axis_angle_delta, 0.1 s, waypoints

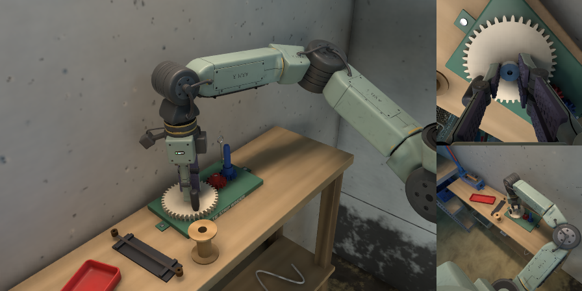R 637 295 53, 0 1 -100, 67 -74 0, 22. Camera 121 677 552, 62 -58 -53, -71 -71 -6

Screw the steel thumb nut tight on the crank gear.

position: 0.1 -0.1 0.0; rotation: -0.02 -0.01 -1.00 5.9; gripper: 3.2
